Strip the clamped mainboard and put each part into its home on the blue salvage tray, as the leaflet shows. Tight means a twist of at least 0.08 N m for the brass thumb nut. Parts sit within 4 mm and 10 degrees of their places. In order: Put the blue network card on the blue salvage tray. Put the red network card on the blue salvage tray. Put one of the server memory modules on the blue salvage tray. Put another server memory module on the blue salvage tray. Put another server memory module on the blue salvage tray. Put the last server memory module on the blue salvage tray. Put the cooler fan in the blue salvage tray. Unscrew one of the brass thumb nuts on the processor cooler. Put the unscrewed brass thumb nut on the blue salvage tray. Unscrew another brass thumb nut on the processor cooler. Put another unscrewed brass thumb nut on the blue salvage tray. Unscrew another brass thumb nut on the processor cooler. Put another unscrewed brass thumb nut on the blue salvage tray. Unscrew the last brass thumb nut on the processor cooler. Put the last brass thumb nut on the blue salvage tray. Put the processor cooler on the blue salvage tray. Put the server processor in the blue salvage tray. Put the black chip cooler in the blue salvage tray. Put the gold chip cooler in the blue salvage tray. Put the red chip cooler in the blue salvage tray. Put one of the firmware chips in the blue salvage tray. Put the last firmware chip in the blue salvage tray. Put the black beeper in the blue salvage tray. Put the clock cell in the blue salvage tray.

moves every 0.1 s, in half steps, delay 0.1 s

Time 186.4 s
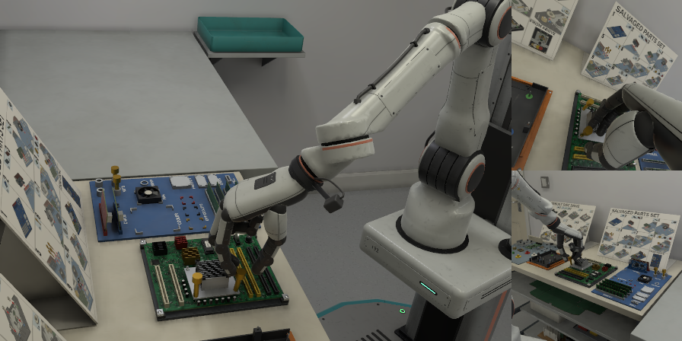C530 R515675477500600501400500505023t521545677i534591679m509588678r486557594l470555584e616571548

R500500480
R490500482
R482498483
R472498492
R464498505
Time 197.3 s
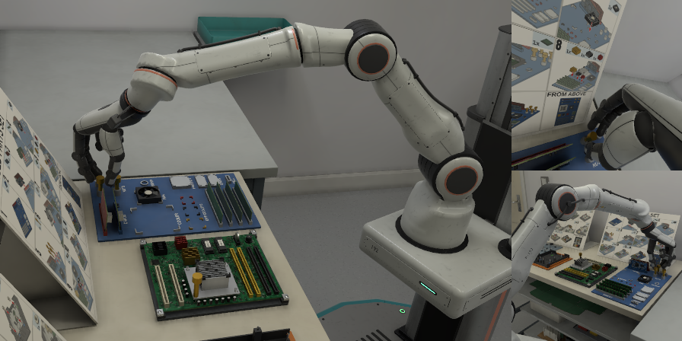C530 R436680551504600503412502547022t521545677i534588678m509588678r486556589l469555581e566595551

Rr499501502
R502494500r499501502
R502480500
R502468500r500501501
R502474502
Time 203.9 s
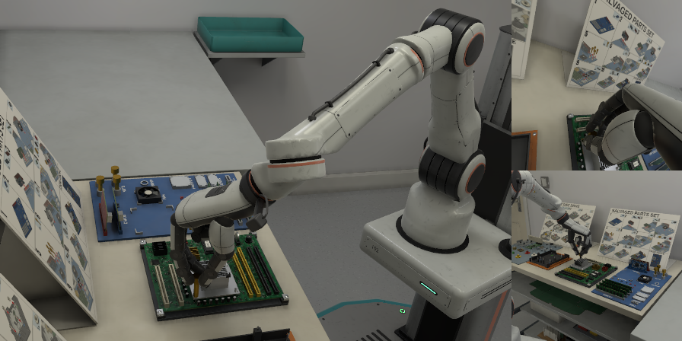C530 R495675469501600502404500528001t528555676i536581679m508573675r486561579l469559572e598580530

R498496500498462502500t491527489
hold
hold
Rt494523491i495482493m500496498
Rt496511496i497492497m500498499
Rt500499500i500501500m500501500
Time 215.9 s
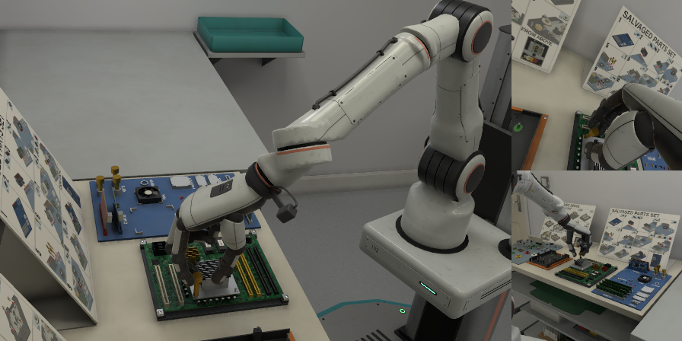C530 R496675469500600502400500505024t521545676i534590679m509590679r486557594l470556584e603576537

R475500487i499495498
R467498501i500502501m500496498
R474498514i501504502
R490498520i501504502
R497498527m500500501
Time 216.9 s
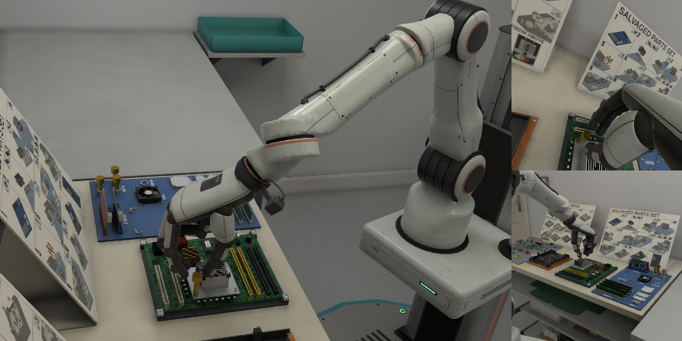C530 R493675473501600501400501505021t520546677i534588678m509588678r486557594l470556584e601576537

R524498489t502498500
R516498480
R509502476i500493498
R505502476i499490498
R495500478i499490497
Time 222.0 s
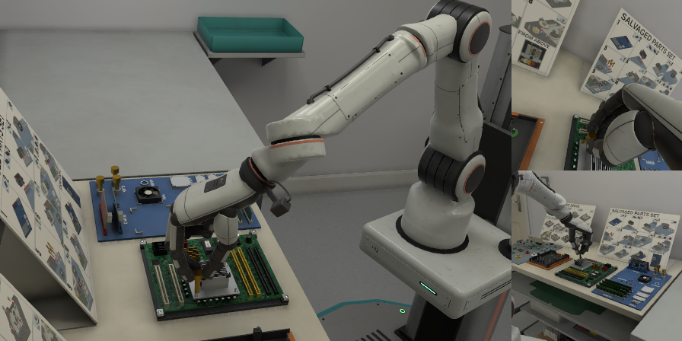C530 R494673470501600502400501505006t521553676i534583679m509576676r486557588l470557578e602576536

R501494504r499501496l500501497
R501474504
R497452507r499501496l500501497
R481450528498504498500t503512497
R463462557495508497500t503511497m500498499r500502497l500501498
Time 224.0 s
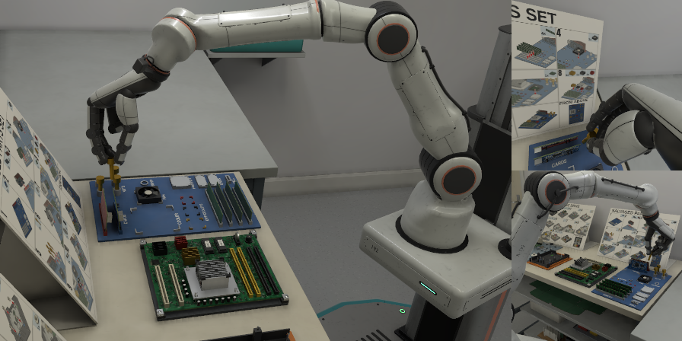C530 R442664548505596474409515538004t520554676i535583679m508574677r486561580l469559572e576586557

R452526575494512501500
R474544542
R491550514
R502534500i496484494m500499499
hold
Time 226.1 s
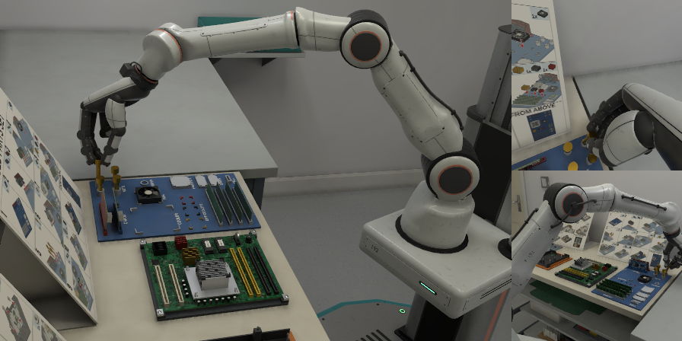C530 R433677565499594467412515544005t521553676i534583679m509575676r486561579l468560572e567594564

R502502502504500501500
R504502497508500500500
R504500491513500501500t504514496
R504500489516500501500i497484494
R503500485518500500500t505516495i497483494m500499500
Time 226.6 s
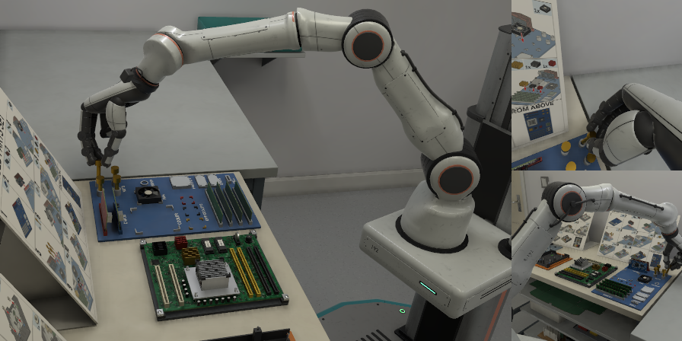C530 R433677565498596473412511545004t521554676i534583679m508575677r486561579l469559572e567593563

R503502485520500500500
R503502485520500500500
R503504485520500500500m500501501
R503504485520500500500
R503504487518500500500
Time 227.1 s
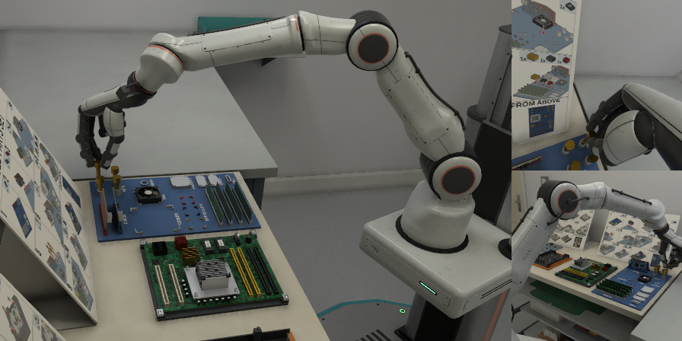C530 R433677563497600490412502547004t521554676i535583679m508575677r486561579l469559572e568592558

hold
R504506497504500499500
R502506500502500500500
hold
hold
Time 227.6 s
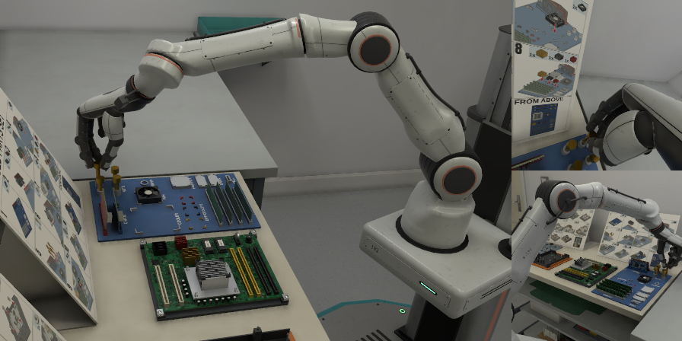C530 R433677562497600497412498547004t521554676i535583679m508575677r486561579l469559572e568592556

R504498499
R504492499496500499500
R503488504484500499500
R502486508469500498500
R502486510459500498500
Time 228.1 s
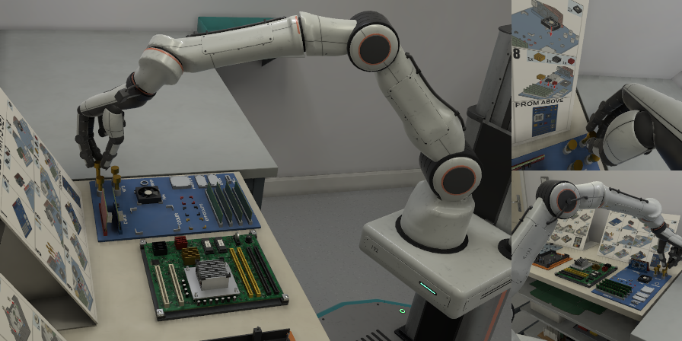C530 R433676562498599490412503547004t521554676i535583679m508575677r486561579l469559572e568592557

R502488508459500498500
R501492504473500499500
hold
R502494500
hold
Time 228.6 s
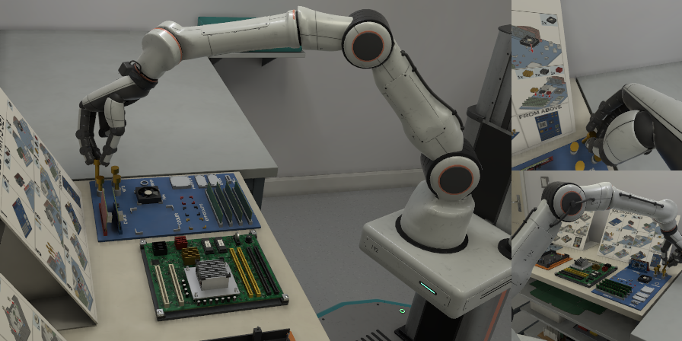C530 R433674561499594467412515545004t521554676i535583679m508575677r486561579l469559572e567593563

hold
hold
R504504507
R503510516
R504514518
R503510514
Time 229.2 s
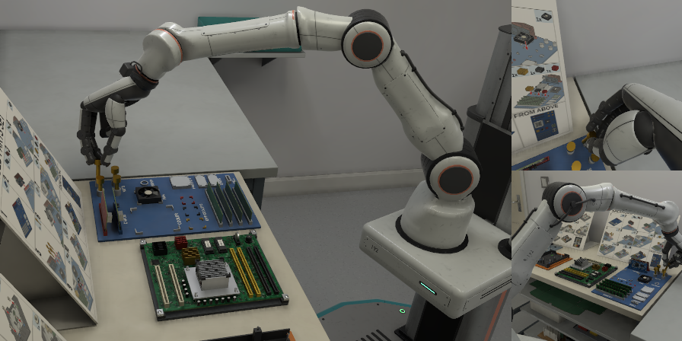C530 R433676563499594467412515545004t521554676i535583679m508575677r486561579l469559572e567593564

R502506510502500502500
R501504506504500501500
R504502497510500500500
R504498491516500501500
R503496485521500502500
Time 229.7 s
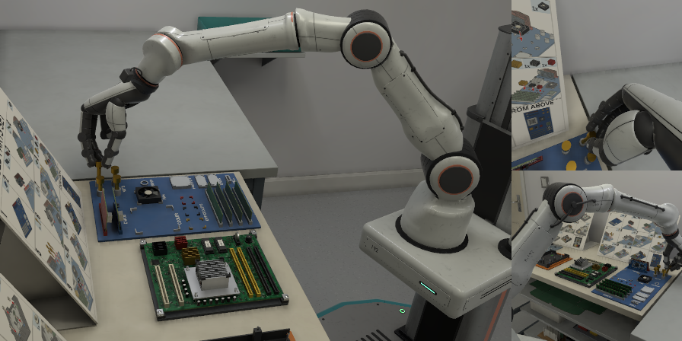C530 R433678565499596472412512545004t521554676i535583679m508575678r486561579l469559572e567593564

R503496485521500502500
R503496485521500502500
R503496485520500500500t506516495
R503496485522500499500
R501498487520500500500
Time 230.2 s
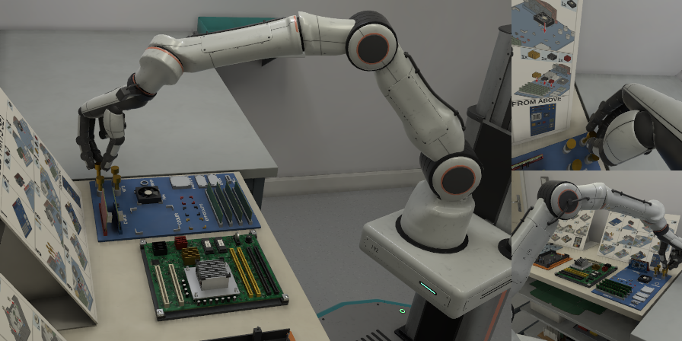C530 R433678562498600491412503547004t521554676i535583679m508575678r486561579l469559572e568592558

R502498491513500501500
hold
hold
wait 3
R504500499
hold
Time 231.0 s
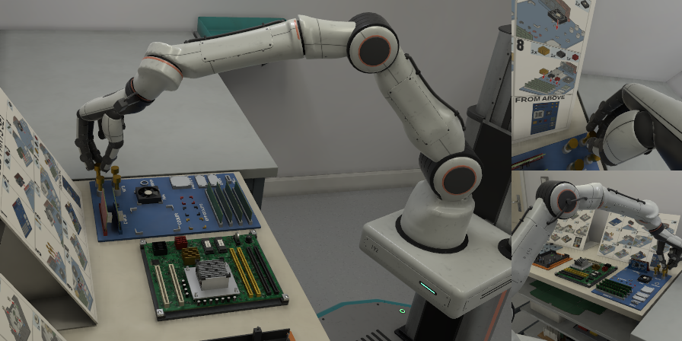C530 R433678562498600498412499547004t521554676i535583679m508575678r486561579l469559572e568593555

hold
hold
R502506502
R502512502
R502510500
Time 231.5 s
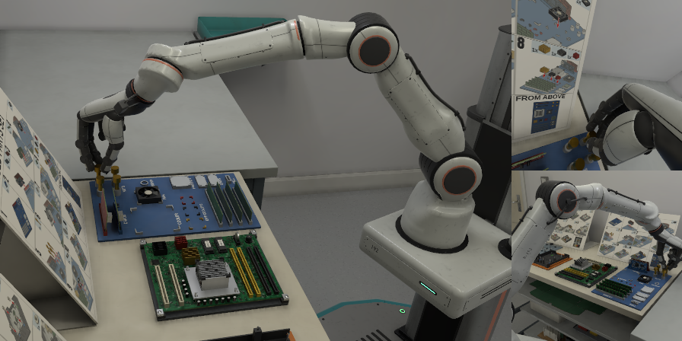C530 R433679562498600498412499547004t521554676i535583679m508575678r486561579l469559572e568593555

R502500500
hold
hold
R502500500t503508498i497491497
Rt499500500i500499500
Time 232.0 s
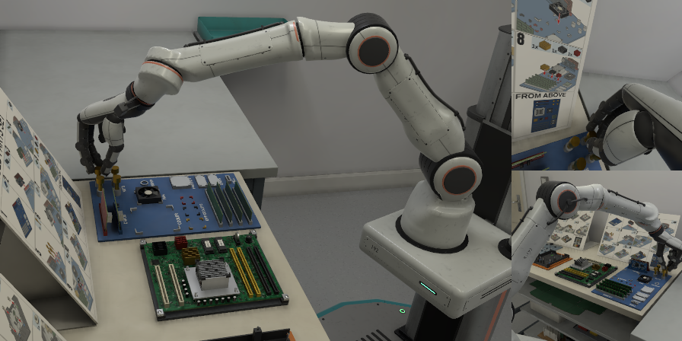C530 R433680562498600498412499547004t521554676i535583679m508575677r486561579l469559572e567593556

Rt500499500i500501500m500501500
Rt500499500i500502500m500502500
Rt501498499i500502499m500503500
Rt501497500i500502500m500504501
Rt501492500i499505499m500512500r500498505l501498505
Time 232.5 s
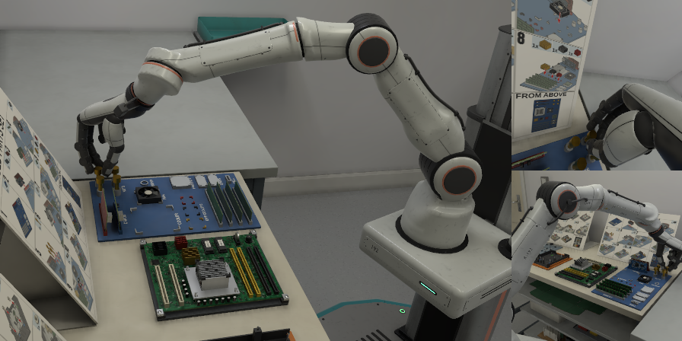C530 R433681562498600498412499547009t521551676i535586679m508577677r486561579l469559572e567593555

Rt500494500i499504499m500510500l500498504
Rt500497500i499501499r500497510l501497508
Rr500499506l501499505
Ri499498500r499500505
Rr500500503l500500502
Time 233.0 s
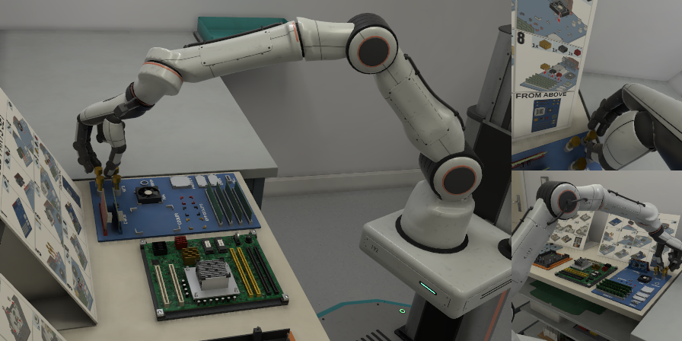C530 R433681562498600498412499547022t521545676i534589678m508588677r486558589l470556580e567593555

Rr500500503l501499503
Rl500500502
Rr500499502l500500503
R502488500l500500502
R502470500r500499501
R502466500
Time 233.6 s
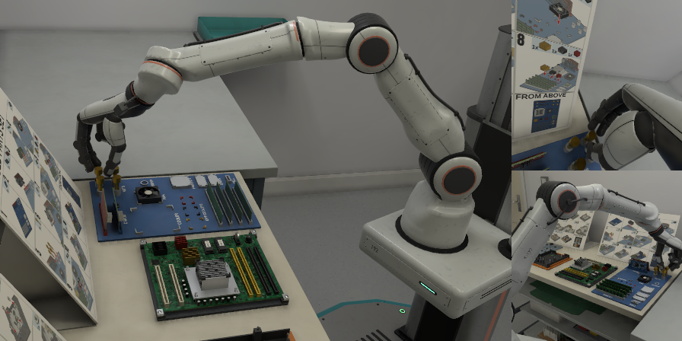C530 R433679562498600498412499547021t521546676i533588678m508588678r486557593l469555584e567593555

hold
hold
hold
hold
R504496501
R505494497500498500500t500496500i500504500m501504500
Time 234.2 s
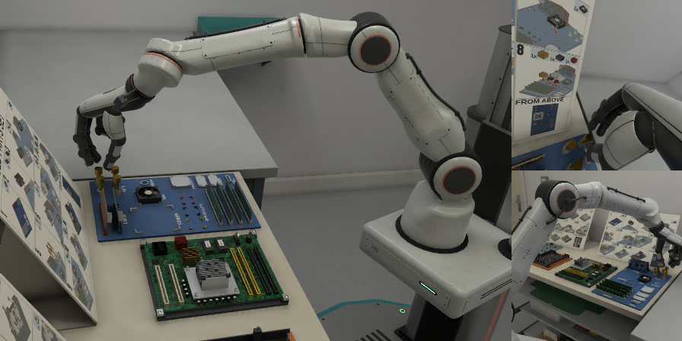C530 R433676562498600498412499547021t521546676i533588678m508588678r486557594l469555585e568592555

R520484479500494500500t500490500i500510500m501510500
R538476457500488500500t500485500i500514500m500514500
R559478432500480500500t500483500i500516500m500516500
R573490417502476498500
R579498408502476498500
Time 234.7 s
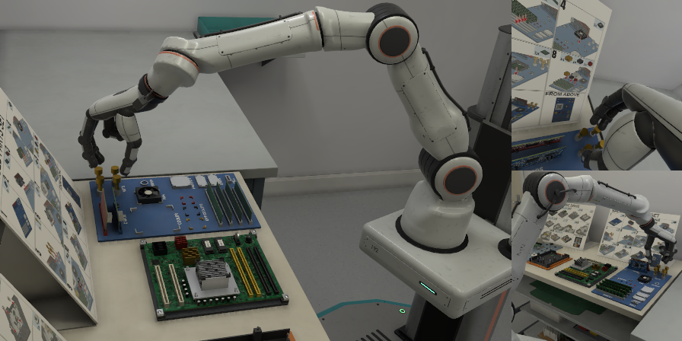C530 R442673551498600498407499537055t521529676i533605678m509605678r486557594l469555585e575587554

R577498408500476498500
R579498410500474498500
R580498412500474498500
R579498410499474496500
R579498408499474496500
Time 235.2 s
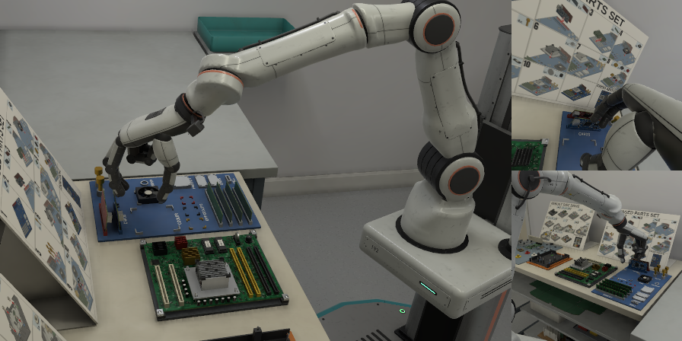C530 R463673526498600500401498514062t521525676i533608678m509608678r486557594l469555585e592578550

R577498410502474498500
R577500410500474498500
R577500408499474496500
R579500408499474496500
R577498410500474498500
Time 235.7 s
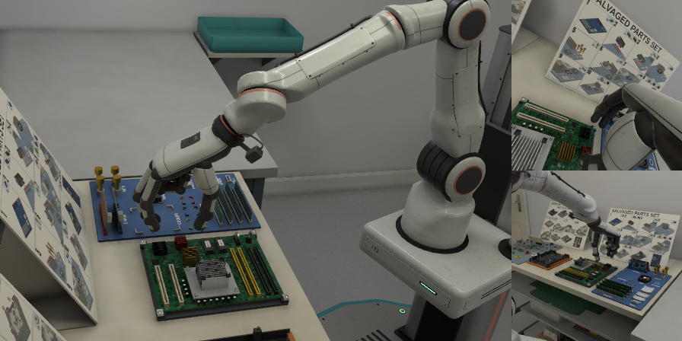C530 R483673501499600501401500490062t521525676i533608678m509608678r486557594l469555585e604573549

R576500413500474498500
R566506423500478498500
R551514440499484496500
R530510467497490496500
hold
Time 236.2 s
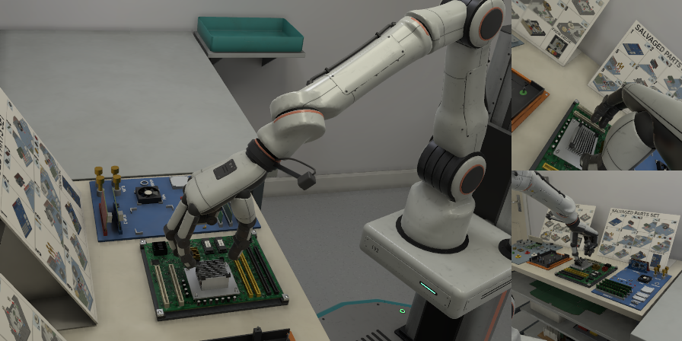C530 R500674481500600502404501471062t521525676i533608678m509608678r486557594l470555585e610572548

R500500500
hold
R500502502500500500500
R500516502
R500532500
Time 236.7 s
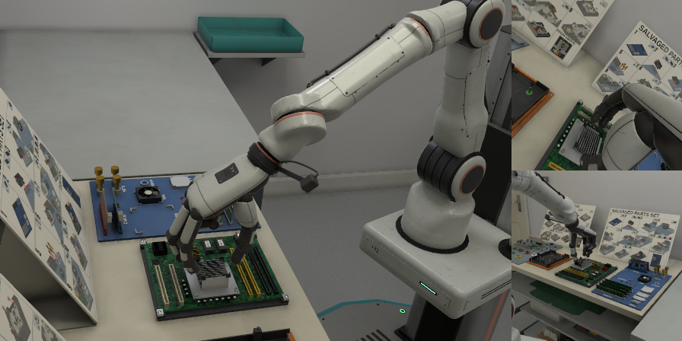C530 R500675481500600502405501470062t521525676i533608678m509608678r486557594l470555585e610572547

R500536500
R500528502
R500514502
hold
hold
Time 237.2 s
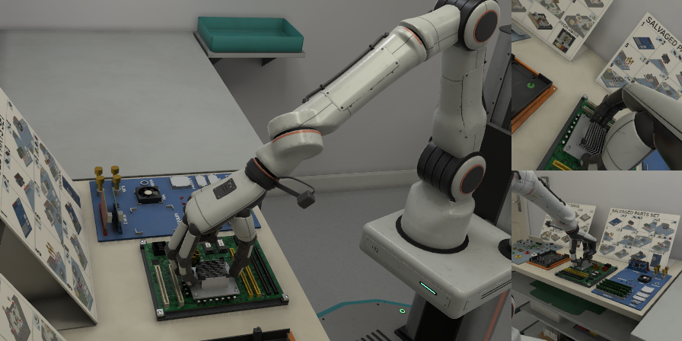C530 R500683480500600502405501470062t521525676i533608678m509608678r486557594l470555585e608573546

R502498502
Rt500503500i500498500m500498500
Rt500505500i500496500m500496500
R500498502m500496500
Rt500504500i500496500m500496500
Rt500503500i500496500m500496500
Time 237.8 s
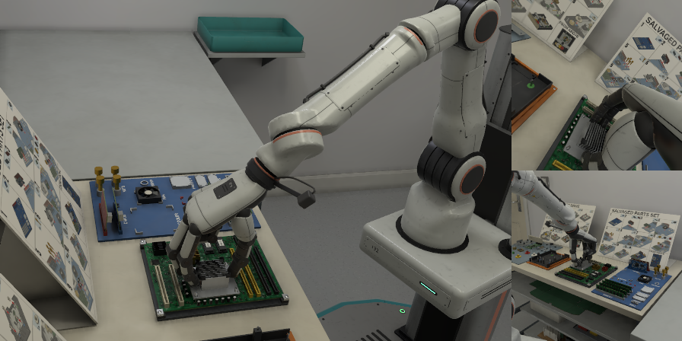C530 R500683480500600502405501470054t521529676i533604678m509604677r486557594l470555585e608573546

Rt500503500m500496500
Rt500503500i500496500m500496500
Rt500503500i500501500m500501500
Ri500499500m500499500
Rt501511498i500496499m500495498r500501497l501501497
Rt501519496i499491498m499490497r500500496l501501496
Rt501520495i499490498m499489497r500500496
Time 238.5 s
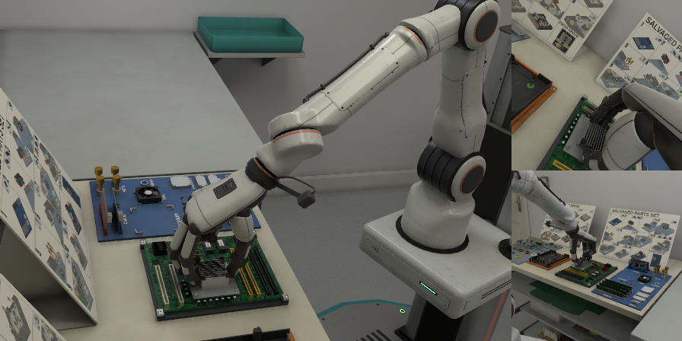C530 R500683481500600502405501470047t522533676i533601678m509601678r486557593l470556584e608573546

Rt501520495i499489498m499489497r500500496l501501496
Rm500489497r500500496
R500496502r500501496l501501497
R500484502r500501496l500501497
R498468502
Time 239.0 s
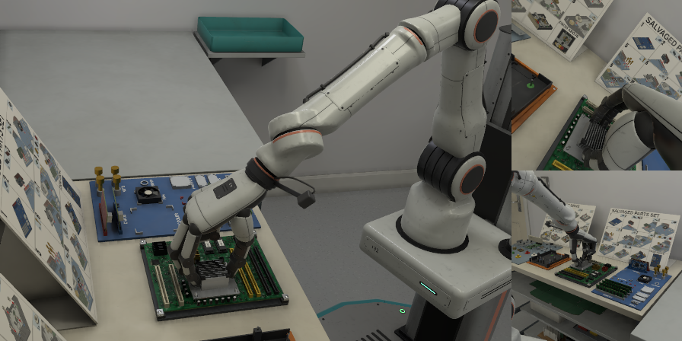C530 R500683481500600502405501470044t522534676i534600678m509600677r486558586l470557578e608573546

R494452511r499501496l500501497
R485448528
R462464561r499501497l500501497
R440486594
R427500611r500502498
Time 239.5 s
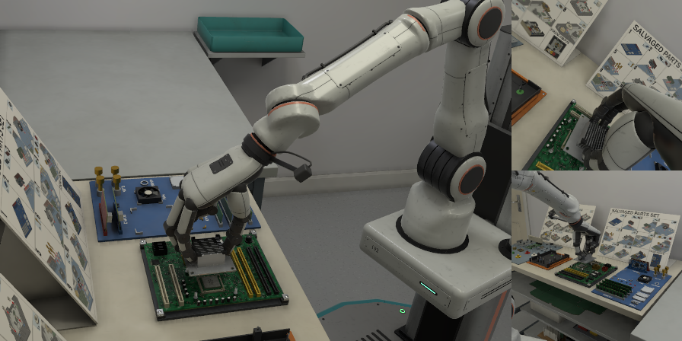C530 R496673487500600502405500470044t522534676i534600678m509600677r486559581l469559574e610572549

R427498611
R430498613
R430500613
R434510604
R442524592
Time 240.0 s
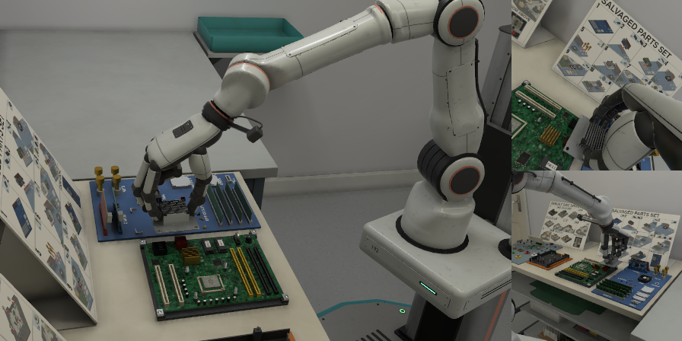C530 R477673516501600500405501470044t522534676i534600678m509600677r486560580l469559572e601574553

R462546563
R482558532
R496540511
R500512502
hold
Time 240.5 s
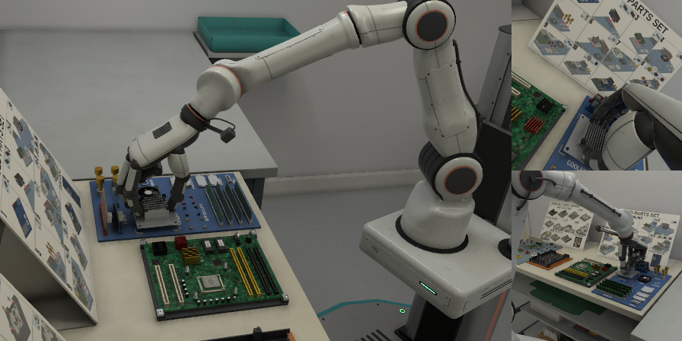C530 R467684531501600501405502470044t521534676i534599678m509600677r486560580l469559572e591578555

hold
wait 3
R502496500
hold
hold
hold
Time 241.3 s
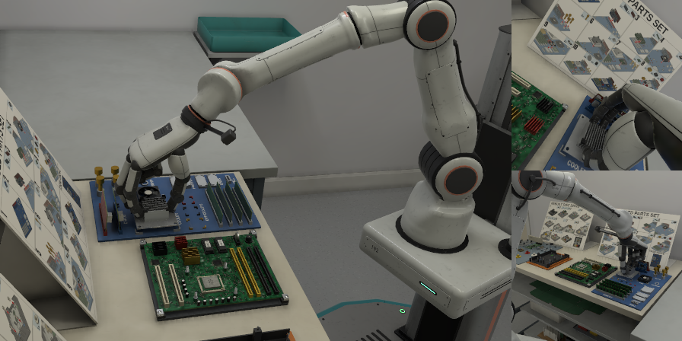C530 R467684531501600501405501470044t521534676i534599678m509600677r486560580l469559572e591577555

R502504500500502500500
R502510500
R502512500
R502510500500500502500
hold
hold
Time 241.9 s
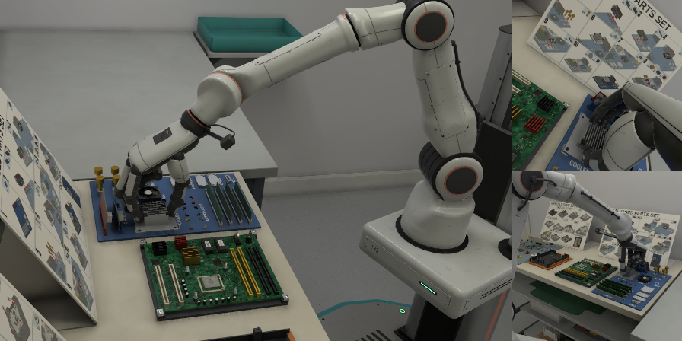C530 R467687531500600501404501470044t521534676i534599678m509599677r486560580l469559572e590578554

hold
Rt501516497i499493499m500492498
Rt500505499i500498499m500497499
Rt500499500i500501500m500501500
Rt500499500i500501500m500501500
Rt500499500i500502500m500502500
Rt500498500i500502500m500502500
Rt500495500i500505500m500505500r500499502l500499502
Rt500495500m500505500r500496504
R502500500i500504500r500498508l501497507
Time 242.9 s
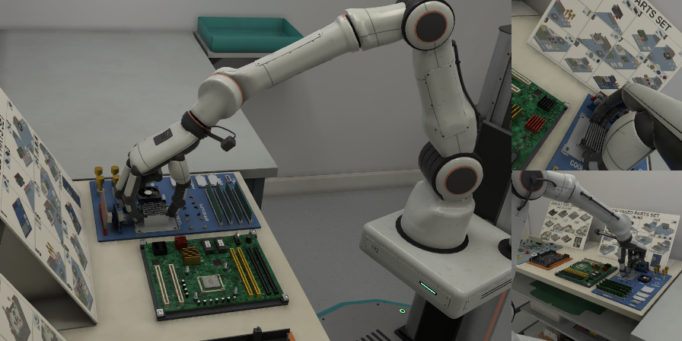C530 R467687531500600501404500470055t521528676i534604678m509604678r486560581l469559573e590578554

Rr500499506l501498504
Rr500500504l501497505
Rr500500503l501498504
Rr500500503
Rr500500503l501500503
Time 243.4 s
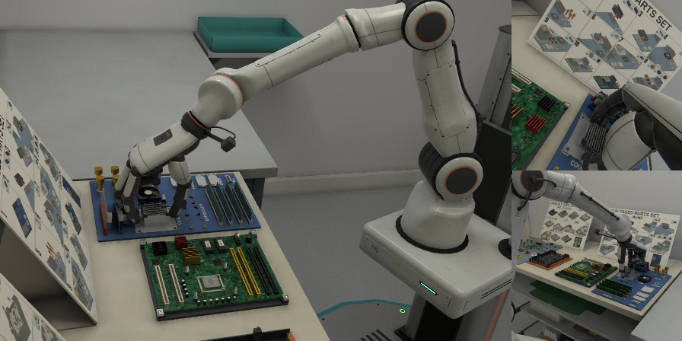C530 R467687531500600501404500470060t521526676i534607678m509607678r486557589l470555581e590578554

Rr500500503
R502494502r500500503l500501502
R502472502
R502446502
R500434502
R500440500
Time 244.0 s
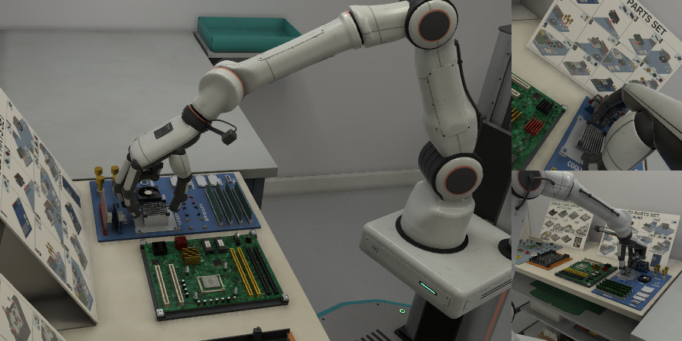C530 R468681531500600501404500471060t521526676i534607678m509607678r486557593l470555584e593577555

R502464500
R502486500
hold
hold
hold
hold
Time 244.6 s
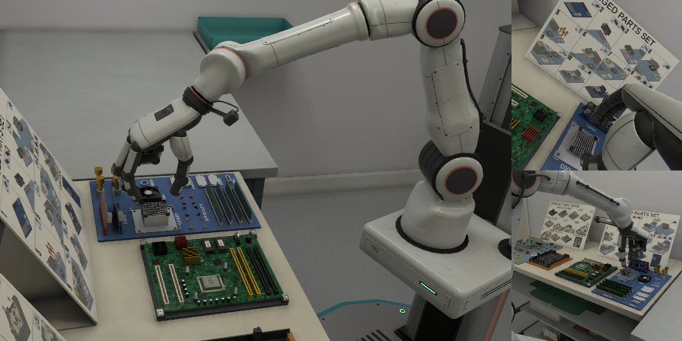C530 R467673531500600501404500471060t521526676i534607678m509607678r486557593l470555584e595576555

hold
R502500502
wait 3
Rt500499501i499502501m500499500
Rt500490502i498512503m499488495
Rt500476502i494524502m498468472
Rt501467500i491534499m499458445
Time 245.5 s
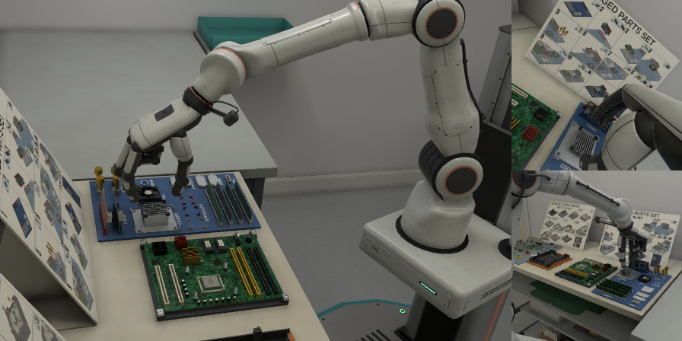C530 R468674531500600501404500471066t521520678i532615680m509599674r486557593l470555584e595576555

Rt501469497i492526497m501471438
Ri493516496m502488463
Rt500492498i497505498m501499484
Rm500500494
hold
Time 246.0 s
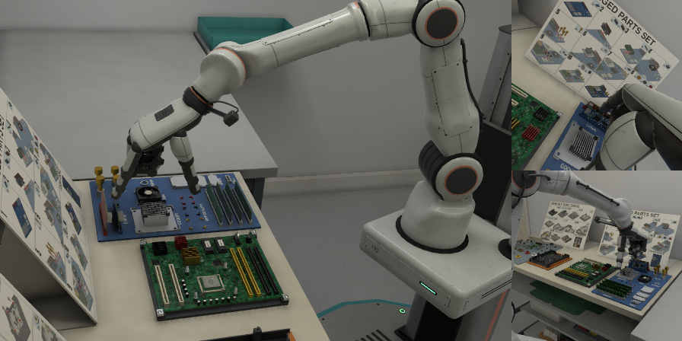C530 R468673531500600501404500471099t522484675i522647677m509562609r486557593l470555584e595576555

R507498492t500505501i500495501
R516498478498500498500t500511502i500490501
R526498466496500499500t500514501i500490500
R527498464496500499500t500513500i500492499
R527498462493500497500t499510500i499492499
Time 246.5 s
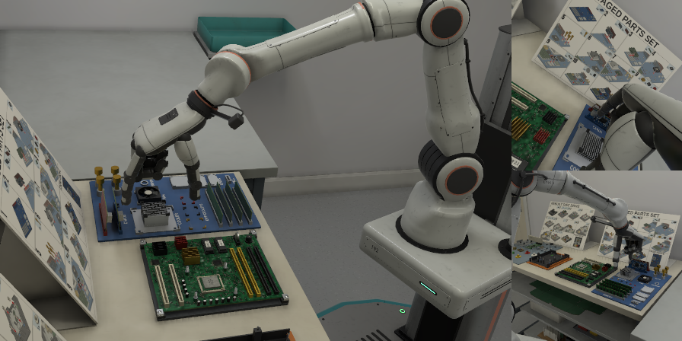C530 R471673526501600499404500471079t522497677i522634678m509562605r486557593l470555584e597575554

R525500462493500497500t499511500i499489500
R527498462493500497500t500512500i500488500
R527498464t500510500i500488500
R525498464496500499500t500510500i500489496
R527500462493500497500t500509497i500488488
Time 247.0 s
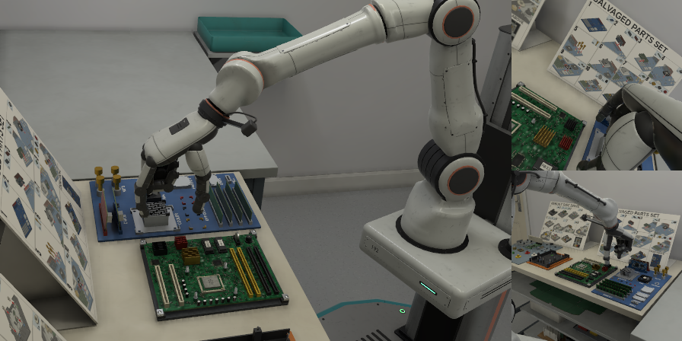C530 R478674515502600495404501471055t521514677i521617678m509562605r486557593l470555584e601574553

R527500464493500497500t500509492i502488480
R527498464494498499500t501510484i503489483
R527498464494498499500t501507486i502490491
R525498464493500497500t500503492i501489498
R525498464493500497500t501506492i500494500
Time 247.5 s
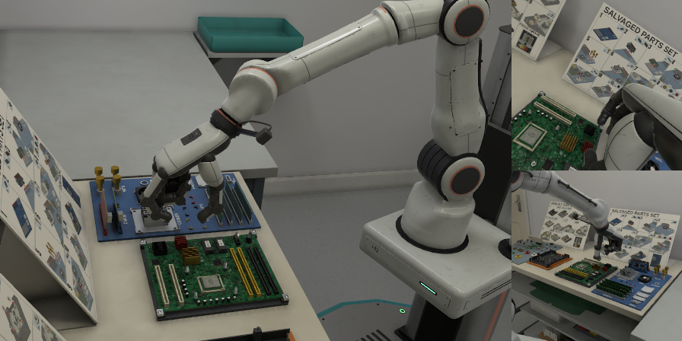C530 R484674504503599489405500470030t523529661i524597657m509562605r486557593l470555584e605573552

R527500464495500497500t502511494i501495500
R527500462495500497500t502511495
R525500464494500499500t501508499
R525498464494500499500t500499500
R525498464493500497500m500500499r500500499
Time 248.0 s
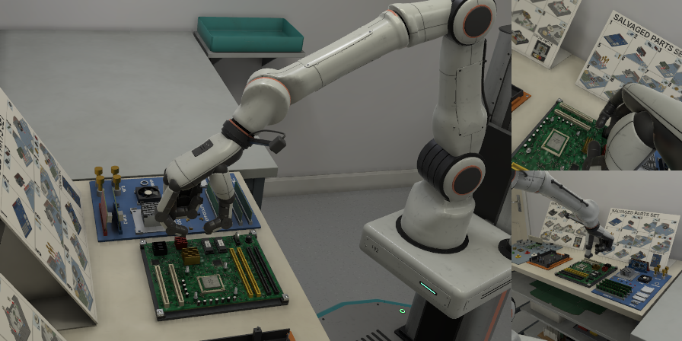C530 R491674494505599485404500471014t524541655i525591657m509562605r486557593l470555584e608572551

R525500464493498497500t500499500m500500501r500500501
R526506466i500499499r499500500
R524510468496500499500m500500499r500500499
R519514474496500499500t500504500i499500500m500501500r499500500
R514518479496500499500m500500501r500500501
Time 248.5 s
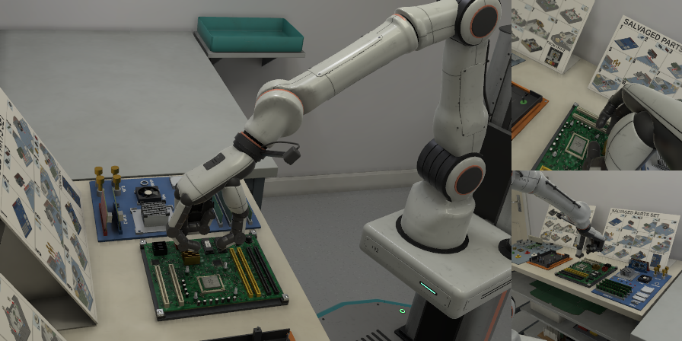C530 R497676484507598481405501470015t524540655i525590656m509562605r486557593l470555584e609572551

R511524485496500499500m500500501r500500501
R510528490
R507526492
R505524495
R502524500
